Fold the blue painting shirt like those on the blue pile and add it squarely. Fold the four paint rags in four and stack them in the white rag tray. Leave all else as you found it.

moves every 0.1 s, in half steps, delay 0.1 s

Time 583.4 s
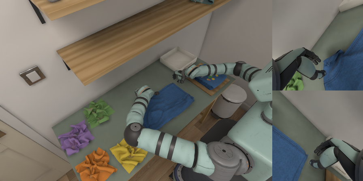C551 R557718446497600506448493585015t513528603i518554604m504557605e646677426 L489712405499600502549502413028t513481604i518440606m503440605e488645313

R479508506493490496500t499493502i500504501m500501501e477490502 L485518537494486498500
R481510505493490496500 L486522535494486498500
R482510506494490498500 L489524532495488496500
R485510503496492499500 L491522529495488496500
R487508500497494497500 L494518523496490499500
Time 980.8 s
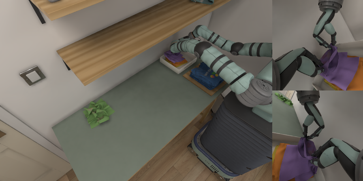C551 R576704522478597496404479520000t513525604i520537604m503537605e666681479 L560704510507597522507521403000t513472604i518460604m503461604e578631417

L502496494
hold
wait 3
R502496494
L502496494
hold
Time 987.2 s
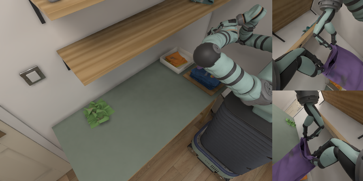C551 R616643470465593513408463514000t513525604i520537604m503537605e682670493 L600643458494592539505540408000t513472604i518460604m503461604e556595365

hold
B500503500
B498511500
B496522499
L493496489500500500500 B495533499
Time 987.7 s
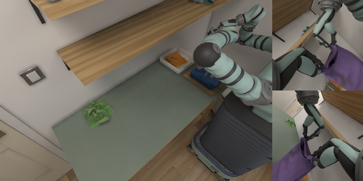C551 R615643469465593512408463514000t513525604i520537604m503537605e679670489 L599643457493592539505539408000t513472604i518460604m503461604e553595361

B494544499
B493552498
B492558498
B491562498
B490563498
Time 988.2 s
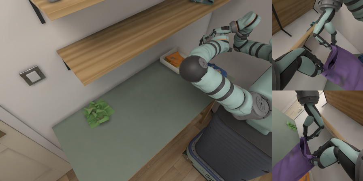C551 R595643447465593513408463515000t513525604i520537604m503537605e659670467 L580643436494592539505539408000t513472604i518460604m503461604e533595340

B490562498
B491560499
B492555499
B493547499
B495538499
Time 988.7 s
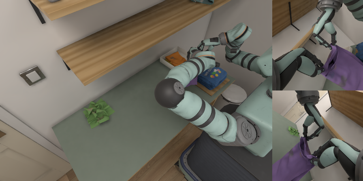C551 R573643423465593513408464515000t513525604i520537604m503537605e638670444 L557643411494592539504539408000t513472604i518460604m503461604e512595318

B496528499
B497517499
hold
hold
hold
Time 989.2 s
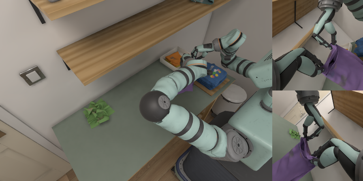C551 R566643415465593513408463515000t513525604i520537604m503537605e633670438 L551643404494592539504539408000t513472604i518460604m503461604e506595312

hold
hold
hold
hold
hold
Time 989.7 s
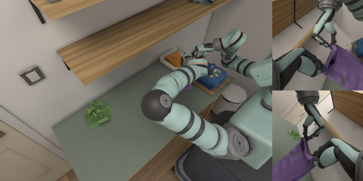C551 R566643416465593513408463515000t513525604i520537604m503537605e633670438 L551643404494592539504539408000t513472604i518460604m503461604e506595312

hold
hold
hold
hold
hold
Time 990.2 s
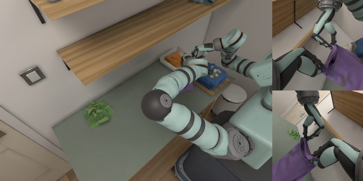C551 R567643416465593513408463515000t513525604i520537604m503537605e633670438 L551643405494592539504539408000t513472604i518460604m503461604e506595312

hold
hold
hold
hold
hold
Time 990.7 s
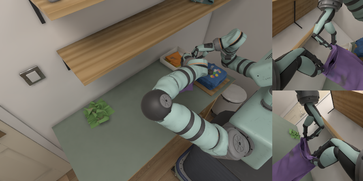C551 R567643416465593513408463515000t513525604i520537604m503537605e633670438 L551643405494592539504539408000t513472604i518460604m503461604e506595312

hold
hold
hold
hold
hold
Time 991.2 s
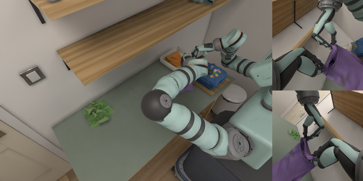C551 R567643416465593513408463515000t513525604i520537604m503537605e633670438 L551643405494592539504539408000t513472604i518460604m503461604e506595312

hold
hold
hold
hold
hold
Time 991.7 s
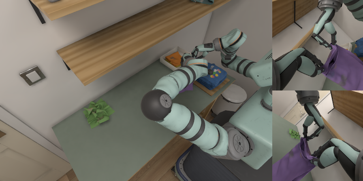C551 R567643416465593513408463515000t513525604i520537604m503537605e633670438 L551643405494592539504539408000t513472604i518460604m503461604e506595312

hold
hold
hold
hold
R495500503503500503500 L495500503503500503500
R488502511505498504500 L488504511505498504500
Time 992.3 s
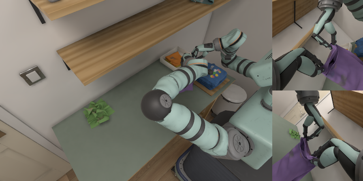C551 R566643416465593514408463515000t513525604i520537604m503537605e633671437 L551643405494592539504539408000t513472604i518460604m503461604e506595312

R479506519508496506500 L480508517506496505500
R474510525509496508500 L475510523509496508500
R470514530512498507500e469556456 L471514528514496509500
R467516533515498510500e472556453 L469516531515496510500
R466518534514496512500e481550458 L467518533514496512500
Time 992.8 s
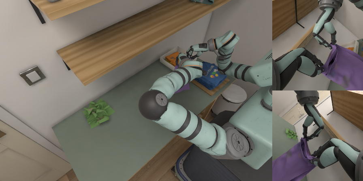C551 R559646423459589520411456509000t513525604i520537604m503537605e626683428 L544647412487587547504547412000t513472604i518460604m503461604e503601316

R468518535514496512500e488542464 L469518534514496512500
R469516537512496510500e496534471 L473518535512494510500
R472516537512496510500e502526476 L473518535512494510500
R472518539512494510500e505522481 L474518538511494509500
R472518539511494509500e503518487 L474518538509494508500
